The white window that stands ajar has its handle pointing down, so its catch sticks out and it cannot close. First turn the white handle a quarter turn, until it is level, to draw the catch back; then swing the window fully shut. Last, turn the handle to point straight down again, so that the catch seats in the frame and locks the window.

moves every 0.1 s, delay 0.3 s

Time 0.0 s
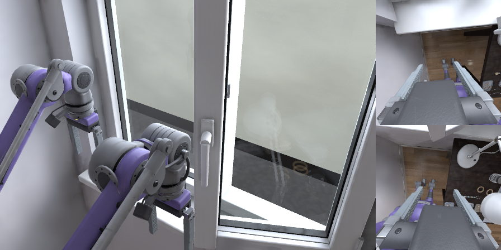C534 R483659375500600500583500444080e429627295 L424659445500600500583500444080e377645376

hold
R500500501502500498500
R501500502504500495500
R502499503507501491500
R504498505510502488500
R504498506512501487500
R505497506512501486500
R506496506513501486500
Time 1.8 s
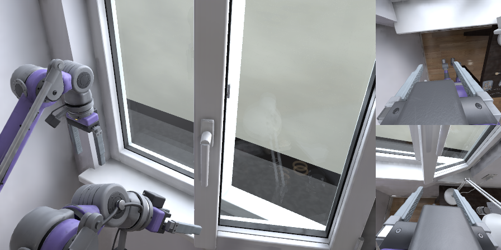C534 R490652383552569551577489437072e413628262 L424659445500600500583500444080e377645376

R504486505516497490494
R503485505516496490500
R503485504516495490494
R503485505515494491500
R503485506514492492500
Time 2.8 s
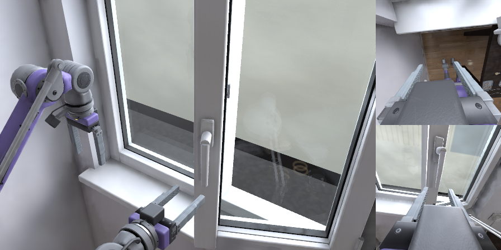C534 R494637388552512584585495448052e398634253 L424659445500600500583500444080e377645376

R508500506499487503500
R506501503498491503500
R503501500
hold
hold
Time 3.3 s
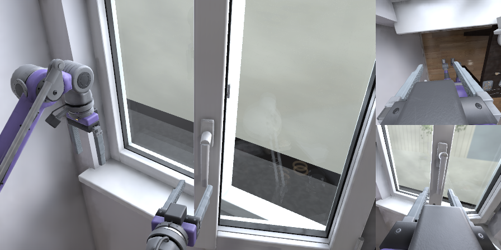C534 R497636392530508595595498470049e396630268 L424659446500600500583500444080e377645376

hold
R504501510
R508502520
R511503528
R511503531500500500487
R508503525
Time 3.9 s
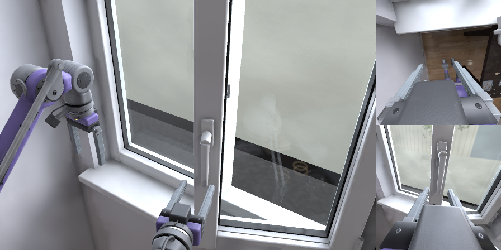C534 R498636392528509596596499472049e398629271 L424659445500600500583500444080e377645376

R505502515
R502501506
R500500502
hold
R500500500500500500464
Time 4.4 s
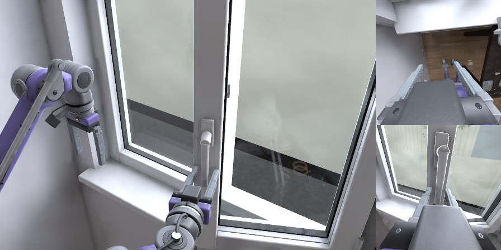C534 R503637406528509596596499472036e409627276 L424659445500600500583500444080e377645376

hold
hold
hold
hold
hold
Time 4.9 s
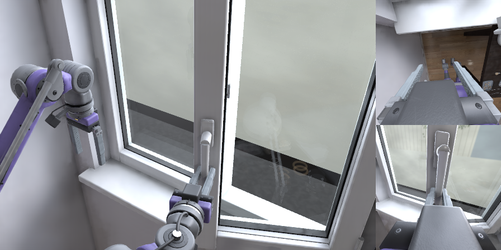C534 R503637407528509596596499472017e410627277 L424659445500600500583500444080e377645376

R507499499499500494500
R513498498498500488500
R520497496497501483500
R524495496497501481500
R524493496497501480500
R522492496498502481500
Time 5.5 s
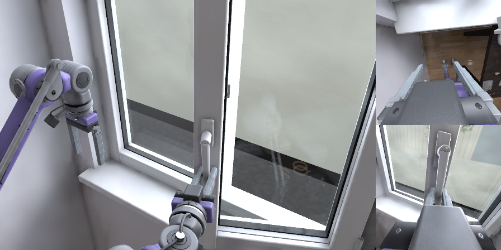C534 R504637407527508596596492473017e410626278 L424659445500600500583500444080e377645376

R520491497498502482500
R519489497498502482500
R518488497498502481500
R517487497498502482500
R516486497498502482500
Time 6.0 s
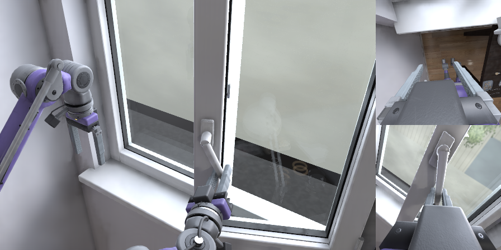C534 R513635405529503596586455476017e413626282 L424659446500600500583500444080e377645376

R515485497498501482500
R513484498498501482500
R512483498499501482500
R511482498499501482500
R509482498499501481500
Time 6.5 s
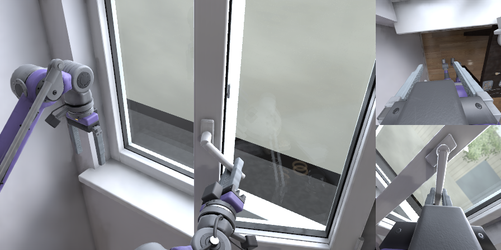C534 R519631404529499596568430478017e415626285 L424659446500600500583500444080e377645376

R508481498499501481500
R507481499498501482500
R505481499498500482500
R504477499499500481500
R502476500499500481500
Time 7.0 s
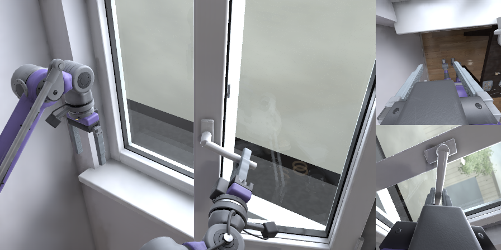C534 R523623404528493596537409483017e418626287 L425659446500600500583500444080e377645376

R501478500499500483500
R500481500499500486500
R499483501500500489500
R499487505501502494500
R500490510502504498500
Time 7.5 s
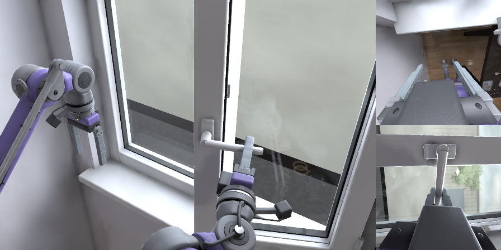C534 R525616404525490596505401488017e421626289 L425659446500600500583500444080e377645376

R502491520502507499500
R505491529502510499500
R508491535502513499500
R510491537502514499500
R512490534502512499500
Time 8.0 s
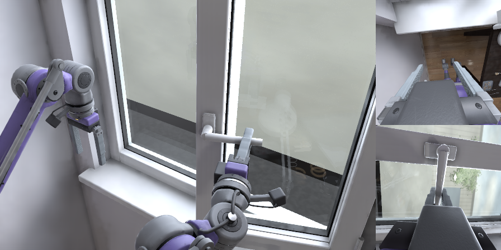C534 R526614410533489594497401490017e422626289 L425659445500600500583500444080e378645376

R512490529501511499500
R511490524501510499500
R511491520502509499500
R508491515502506498500
R506491509501504498500
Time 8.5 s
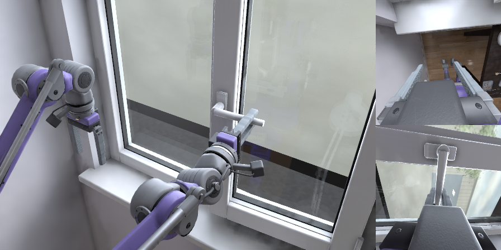C534 R532614429555490583494401491017e431628297 L425659446500600500583500444080e377645376

R503491504501502498500
hold
hold
hold
R502492505502501499500
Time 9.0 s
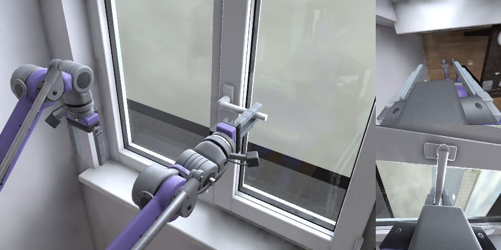C534 R535614434562490578494401492017e435630303 L424659445500600500583500444080e377645376

R502498505505501503500
R502506505508500508500
R501514506510500514500
R499523507511500517500
R497524508511500518500
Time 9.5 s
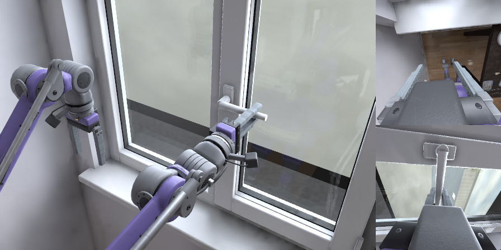C534 R535614434563488577495401488017e435630303 L424659445500600500583500444080e377645376

R496521509510499518500
R494520510510498517500
R493519511510498517500
R491518512510498517500
R490517512510498517500
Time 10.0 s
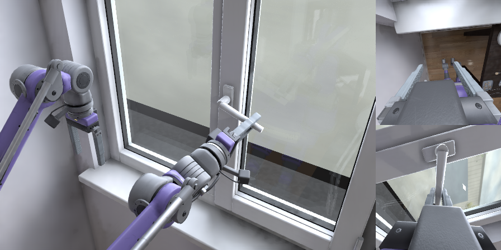C534 R534622435567490574522408469017e435630303 L424659445500600500583500444080e377645376

R489517513510498517500
R487515514510498517500
R486514515510498517500
R485513516510498517500
R484511516511498517500
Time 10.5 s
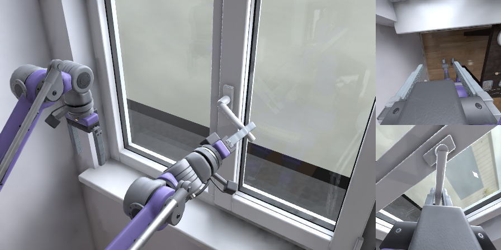C534 R531629437569495573546425452017e434630304 L424659445500600500583500444080e377645376

R483510517511498517500
R482508518511498517500
R481507518511498517500
R480505519511498516500
R478503520511498516500
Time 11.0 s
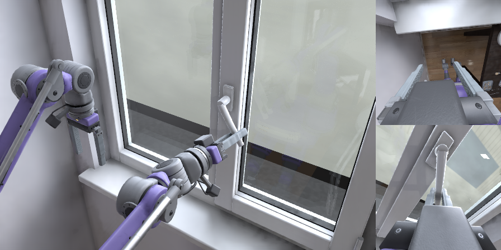C534 R526634440569501572564452440017e434630304 L425659445500600500583500444080e377645376

R477501520511497516500
R477499520510497515500
R479497519508497512500
R482496517506498508500
R486495514503498504500
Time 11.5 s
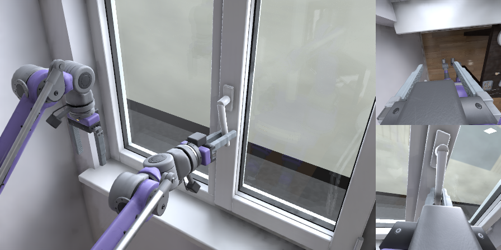C534 R520637444568507573573483433017e434630305 L425659445500600500583500444080e377645376

hold
hold
R495500507500497498519
R499500503
R500500502
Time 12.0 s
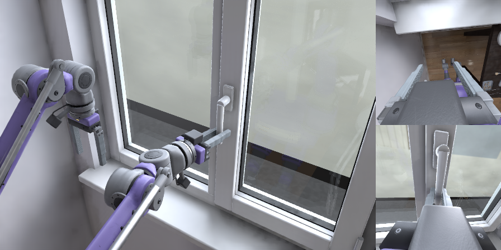C534 R517637447567510573574500432017e433630306 L425659445500600500583500444080e377645376

R501500499500499500525
R496499491
R488498484500500500531
R479497477
R473497471
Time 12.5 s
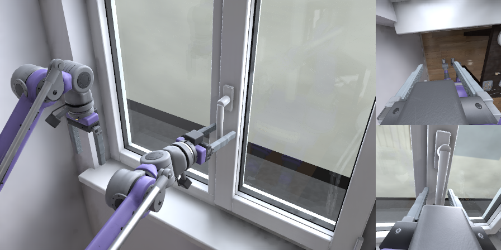C534 R517638447565509575575499434050e434630305 L425659446500600500583500444080e377645376

R472496467
R474496468
R479497476
R486498484
R493499493
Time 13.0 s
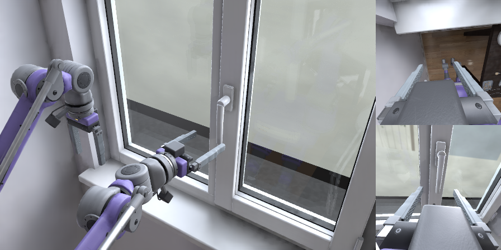C534 R504636432565509575575499434080e427626290 L424659445500600500583500444080e377645376

hold
R500500500
hold
hold
hold
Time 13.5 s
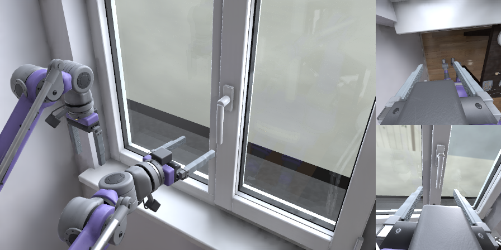C534 R499635427565509575575499434080e424626281 L424659445500600500583500444080e377645376

hold
hold
hold
hold
hold
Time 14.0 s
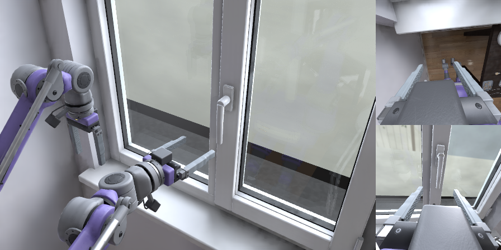C534 R499635427566509575575499434080e424626281 L424659445500600500583500444080e377645376

done
